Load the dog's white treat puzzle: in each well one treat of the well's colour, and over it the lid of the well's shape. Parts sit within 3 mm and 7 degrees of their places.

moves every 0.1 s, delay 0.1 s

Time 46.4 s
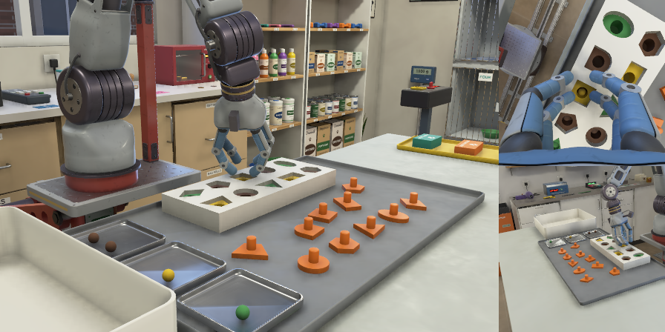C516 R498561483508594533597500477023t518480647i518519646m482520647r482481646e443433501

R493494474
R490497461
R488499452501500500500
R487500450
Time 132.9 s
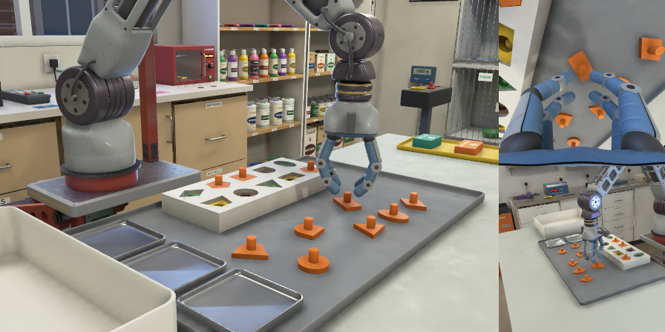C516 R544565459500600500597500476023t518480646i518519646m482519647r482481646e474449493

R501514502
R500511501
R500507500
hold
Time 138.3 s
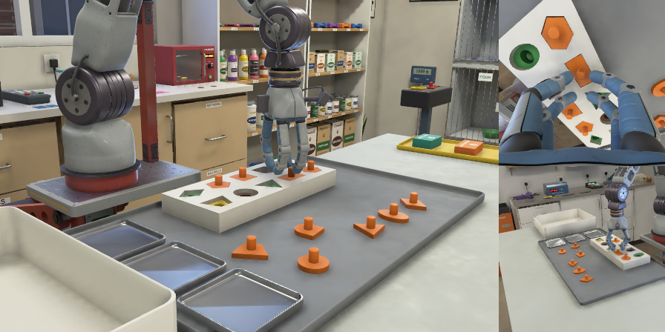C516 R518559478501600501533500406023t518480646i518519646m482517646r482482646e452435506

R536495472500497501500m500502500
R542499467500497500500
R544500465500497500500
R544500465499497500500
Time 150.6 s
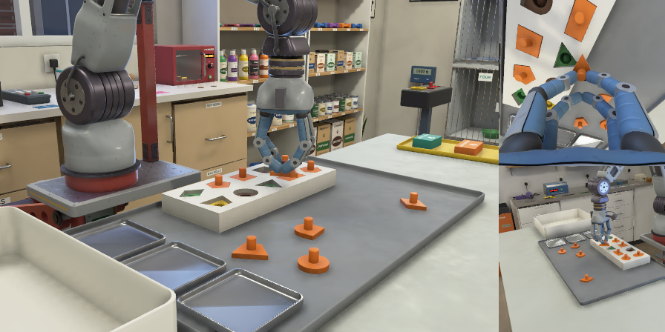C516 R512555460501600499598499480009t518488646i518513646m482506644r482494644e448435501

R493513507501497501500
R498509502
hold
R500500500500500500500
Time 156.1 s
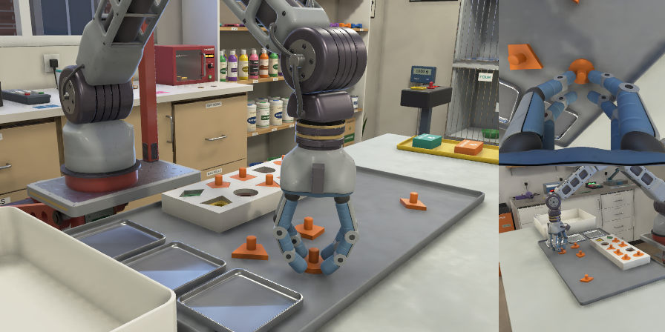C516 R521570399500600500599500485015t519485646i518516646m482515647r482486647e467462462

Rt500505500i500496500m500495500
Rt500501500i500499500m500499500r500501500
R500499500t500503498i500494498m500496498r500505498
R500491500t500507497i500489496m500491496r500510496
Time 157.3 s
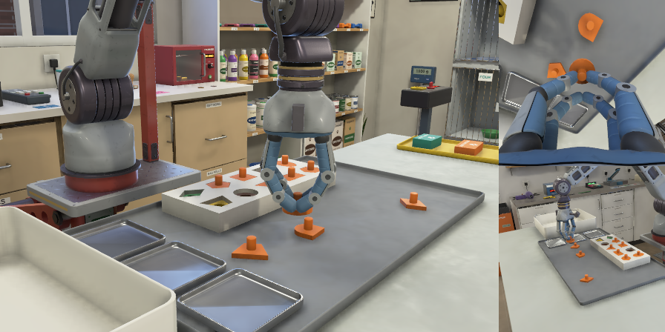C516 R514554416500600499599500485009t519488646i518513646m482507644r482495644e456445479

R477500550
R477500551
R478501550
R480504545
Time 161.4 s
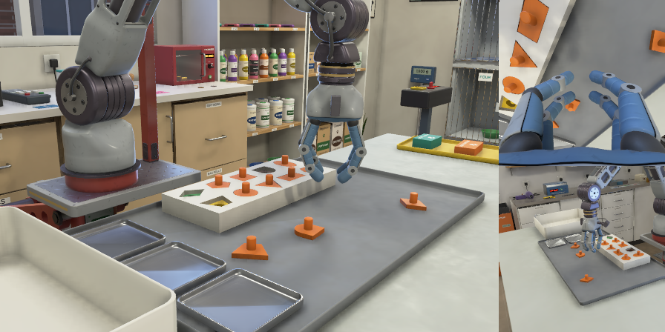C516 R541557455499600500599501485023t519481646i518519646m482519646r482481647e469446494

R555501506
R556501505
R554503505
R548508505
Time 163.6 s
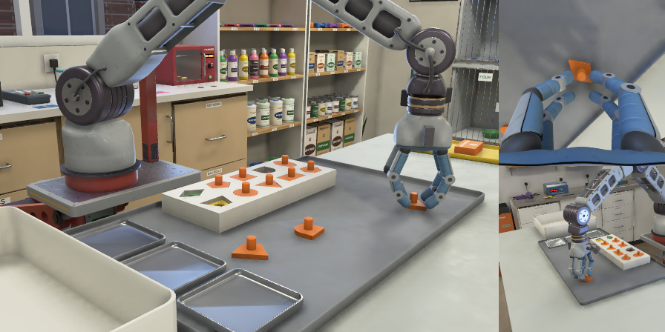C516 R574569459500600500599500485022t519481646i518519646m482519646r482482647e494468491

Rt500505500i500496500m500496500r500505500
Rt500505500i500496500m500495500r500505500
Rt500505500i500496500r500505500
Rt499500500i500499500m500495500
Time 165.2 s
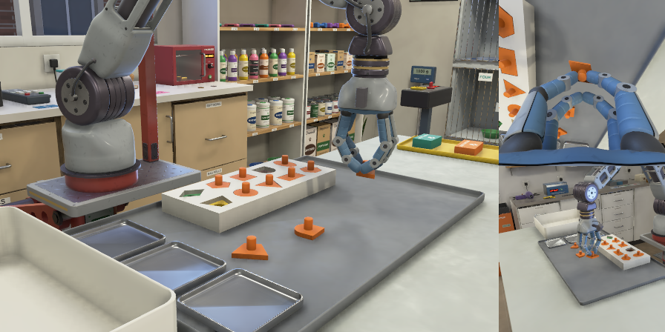C516 R543554457500600500585500448009t518489646i518514646m482507644r482495644e467445495

R445500497500522501500
R445500497500522501500
R445499498500522501500
R445499498500522500500
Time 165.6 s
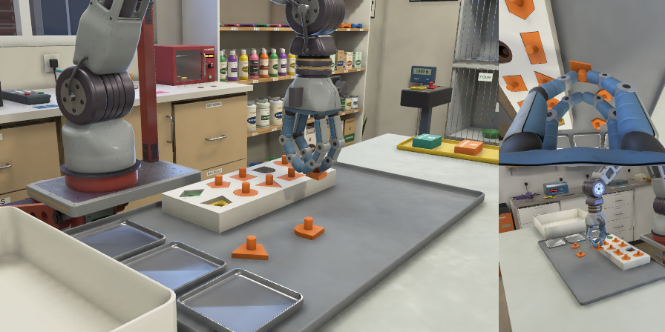C516 R520554456500600500565499424009t518489646i518514646m482507644r482495644e453437498

R445500498500522500500
R444500499500522501500
R445500499500522501500
R445499499500522501500
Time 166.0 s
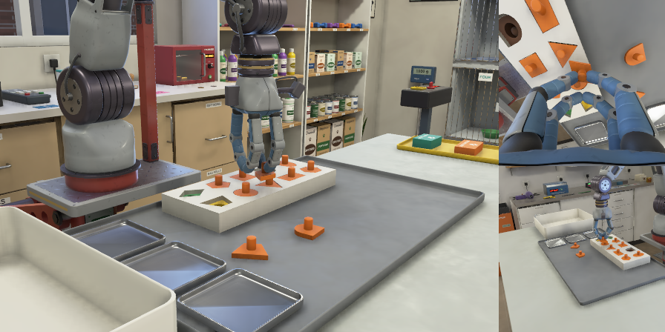C516 R497554455500600500537500407009t518489646i518514646m482507644r482495644e438432503

R446500498500521500500
R451504498500516500500
R459509498500511501500
R474514498
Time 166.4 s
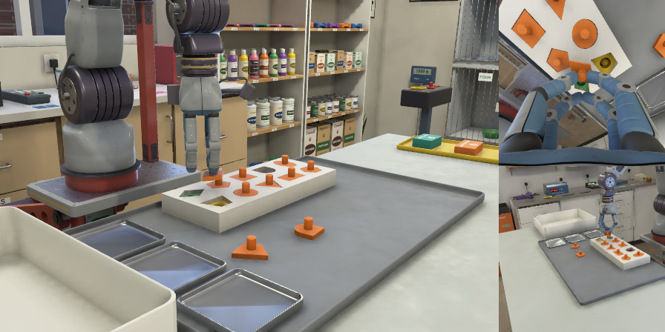C516 R476555454501600500511500401009t518489646i518514646m482507644r482495644e429430508

R488514499500502501500
R497510500
hold
hold
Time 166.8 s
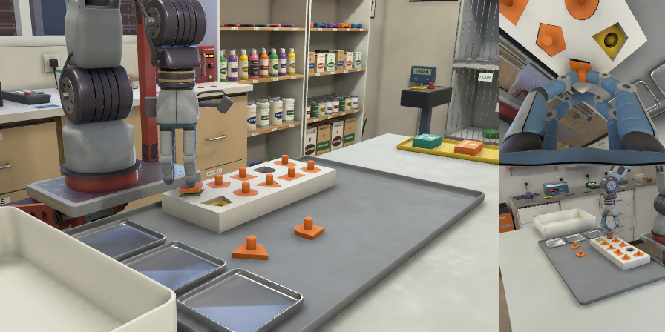C516 R471560454500600500508500400009t518489646i518514646m482507644r482495644e429430506

hold
R500502500500502497500t501509496i499487495
R500504501501503495500i499487495
R499504501501503496500i499487495
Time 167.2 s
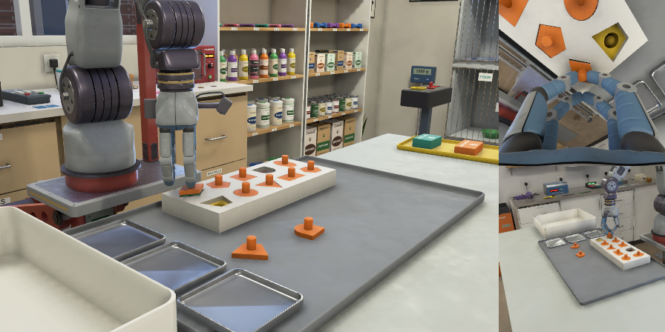C516 R471561454504600500506500400009t519489646i518514646m482507644r482495644e429430506

R500505500i499487495
R500506500i499487495
R500506500i499487495
Ri499487495
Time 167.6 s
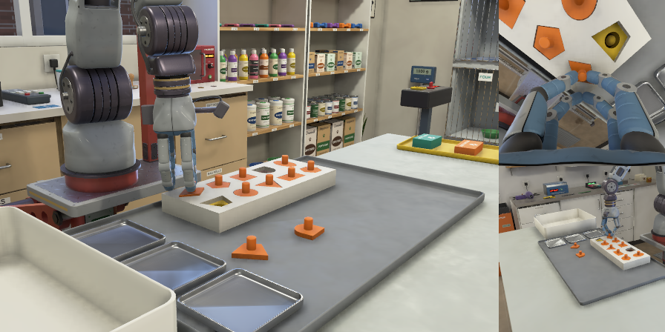C516 R471563454505600501504501400009t519489646i518514646m482507644r482495644e430430504

R500501500
hold
hold
R500501500t500504499i499493498m500496499r500504499
Rt499500500i500499500m500499500r500501500
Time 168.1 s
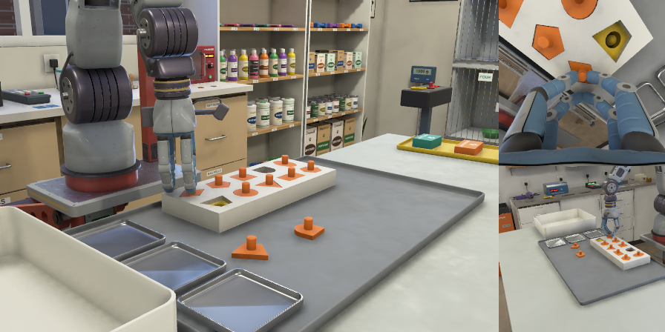C516 R471563454505600501504500400009t519489646i518514646m482507644r482495644e430430504

Rt500499500i500501500m500501500r500499500
hold
Rt500499499i500501499m500501499r500499499
Ri500501500m500501500r500499500
Rt500495500i500505500m500505500r500495500
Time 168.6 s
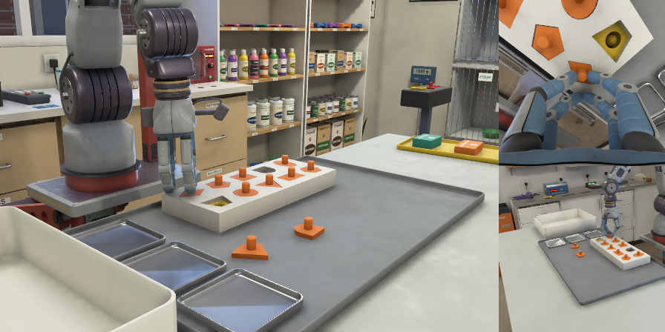C516 R471563454505600501504500400013t519487646i518515646m482509644r482493644e430430504

R500498500t500494500i500506500m500508501r500490501
R500492499t500495501m500509502r500490502
R502486496500498500500i500502501r500492502
R508485487500494500500i500499500m500504501
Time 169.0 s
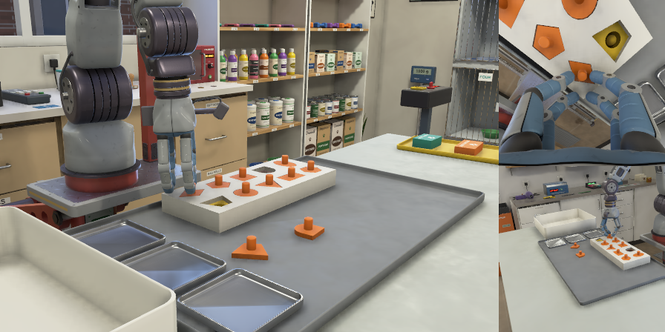C516 R471561454505600501504500400024t519481646i518521646m482516646r482485645e429430506

R514488477500489500500r500497501
R519494467500481501500i500499500
R522498462499474501500
R524500460499471501500
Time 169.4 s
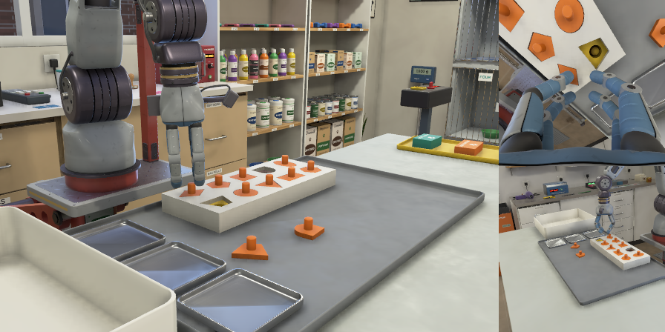C516 R477557444504600501525500403023t519481647i518520646m482519646r482481647e434432498

R524499460499471501500
R525500460499471501500
R525500461499470501500
R526501461499470501500
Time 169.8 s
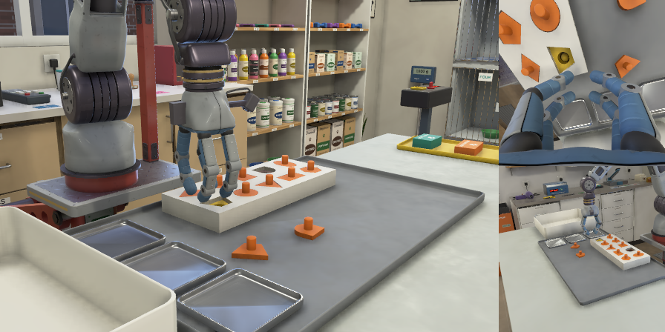C516 R487557427502600502563500422023t519481647i518520646m482519646r482481647e443438485

R525503462498472500500
R523508466498475500500
R519513473499479500500
R512516483499487500500
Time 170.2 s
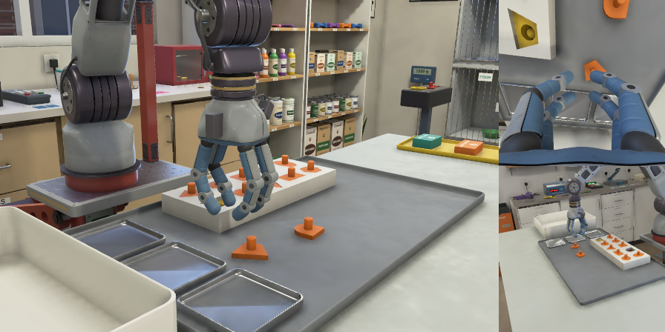C516 R497559412500600501588500452023t519481647i518520646m482519646r482481647e451446474

R505514492
R501508498
R500503500500500500500
hold
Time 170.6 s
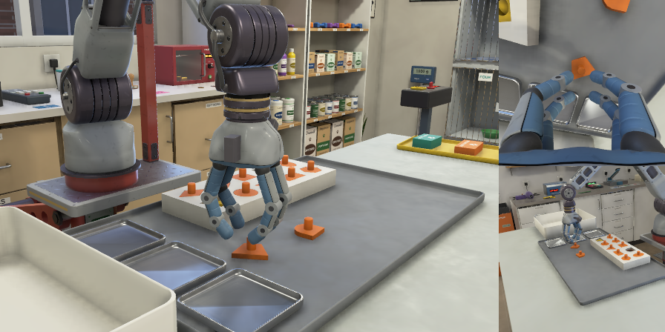C516 R499564409500600500591500459023t519481647i518520646m482519646r482481647e453448472

R500500500
R500502500
R500508500
R500513500
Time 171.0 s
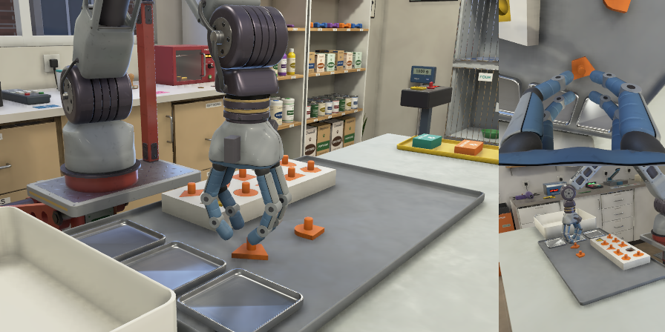C516 R499564409500600500591500459023t519481647i518520646m482519646r482481647e453448471

R500514500
R500511500
R500507500
hold
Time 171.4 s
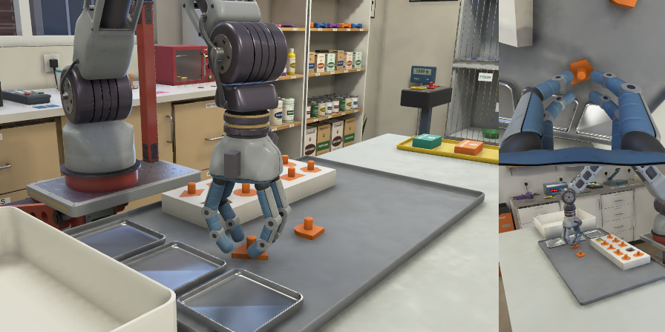C516 R499569409500600500591500459023t519481647i518520646m482519646r482481647e455450469

hold
Rt500501500r500501500
Rt500505500i500496500m500497500r500504500
Rt500506500i500495500m500496500r500505500
Rt500506500m500496500r500505500
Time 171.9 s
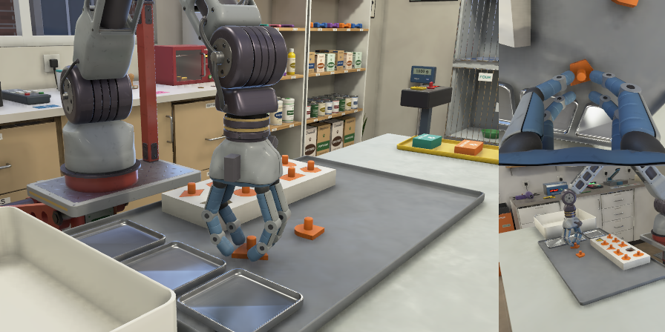C516 R499570409500600500591500459017t519485647i518517647m482517646r482484647e455450469

Rt500506500i500495500m500496500r500505500
Ri500495500m500496500r500505500
Rt500501500i500499500m500496501
R500498500m500496500r500503500
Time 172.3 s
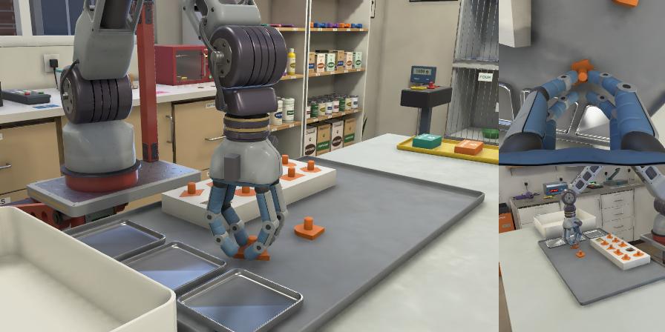C516 R499570409500600500591500459011t519488647i518515647m482513647r482489647e455450469

R500492500t500506498i500494498m500496499r500504498
R499483501500502500500t500509496i500488495m500492496r500509496
R498475503500508500500t500512495i500484493m500490494r500512494
R496473506500516500500t500510496r500509496
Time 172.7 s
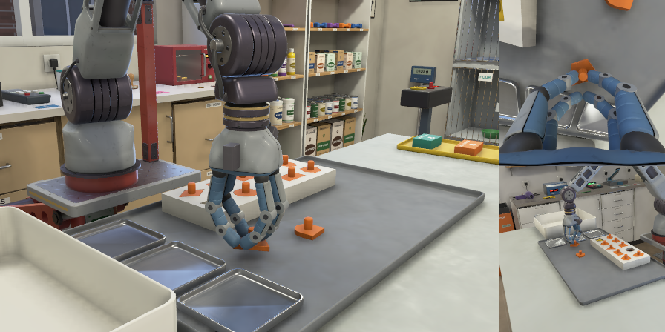C516 R499563409500600500589500455009t519490647i518514647m482507644r482495644e453448472

R494476509500524500500t500510496i500484494m500493497
R492483512500529500500r500507497
R492488514500531500500
R492491517500531500500
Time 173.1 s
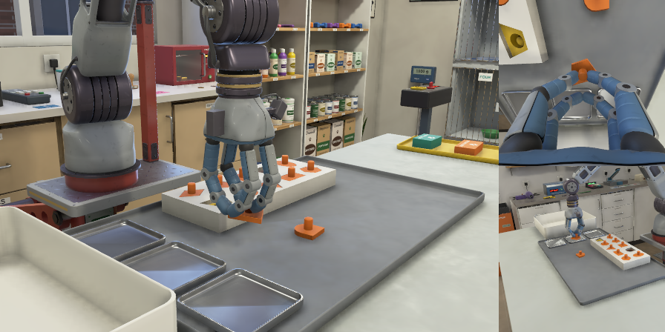C516 R496555414500600500565499424009t519490647i518514647m482507644r482495644e448443478

R491495519501531500500
R491498520501531500500
R492499520500531501500
R492499521500531501500
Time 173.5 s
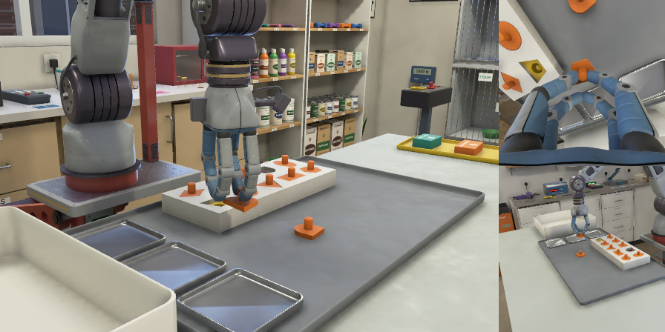C516 R492554422500600500526500403008t519490647i518514647m482507644r482495644e445439484

R493500521500531500500
R493500521500531500500
R494500522500531500500
R494500521501531500500
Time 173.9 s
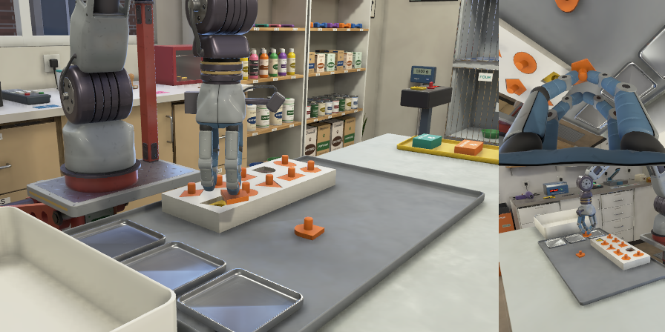C516 R489554431500600500482500402008t519490647i518514647m482507644r482495644e442436491

R495500521501531500500
R495500520500531500500
R496500520500532500500
R496502520500532500500
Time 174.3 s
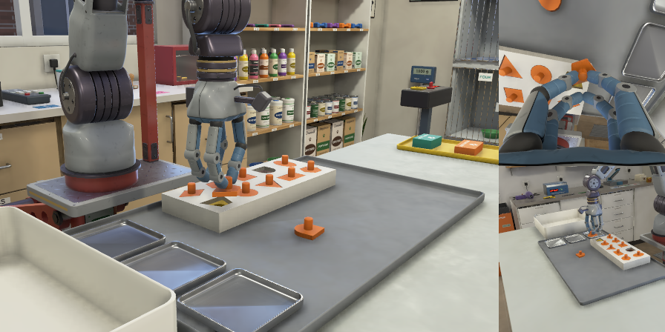C516 R487554440500600500440500420008t519490647i518514647m482507644r482495644e439433496

R497505520500530500500
R497508519500527500500
R497512514500518500500
R498514508500508500500
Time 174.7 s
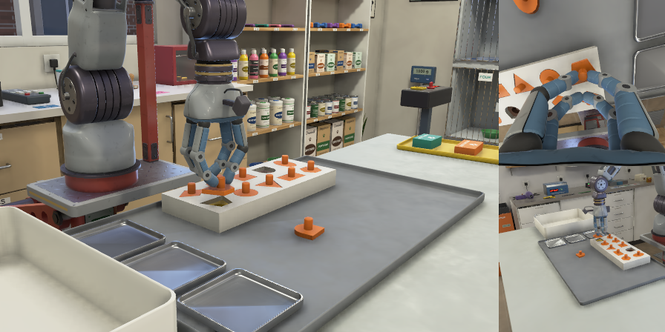C516 R486557447500600500415500447008t519490647i518514647m482507644r482495644e438432499

R499510502
hold
hold
hold
R500501501501501500500
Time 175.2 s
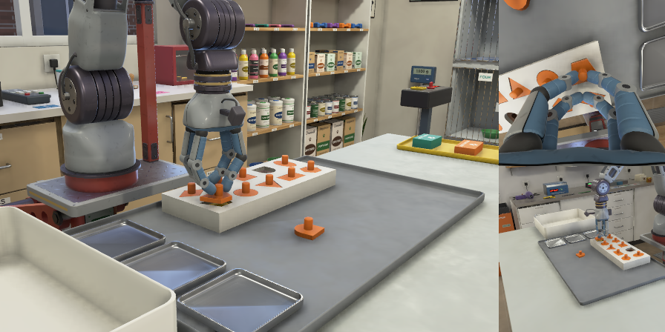C516 R486560448500600500415500448008t519490647i518514647m482507644r482495644e439433498

R500503501
R500505501
R500505501
R501506500
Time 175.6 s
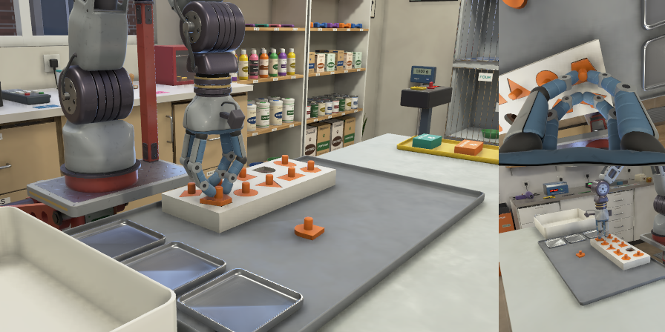C516 R486562448500600501414500449008t519490647i518514647m482507644r482495644e439433497

R500506500
R500504500
hold
hold
R500501500t500505498i500492498m500496499r500504499
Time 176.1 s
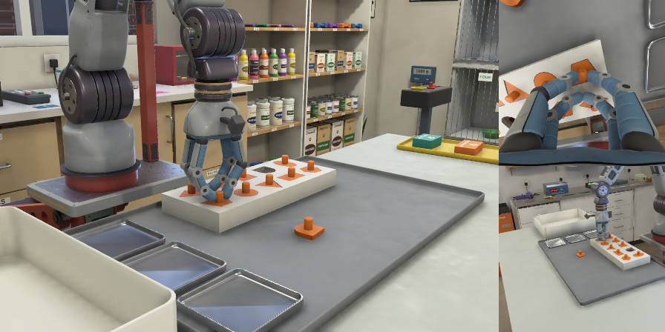C516 R486563448500600500414500449011t519488647i518516647m482508645r482494645e440434496

Rt500501500i500499500m500499500r500501500
Rt500499500i500501500m500501500r500499500
hold
Rt500499499i500501499m500501499r500499499
Rt500499500i500501500m500501500r500499500
Rt500494500i500505500m500505500r500495500
R500497500t500492500i500507500m500509501r500490501
R500490500t500494500i500505500m500508502r500489502
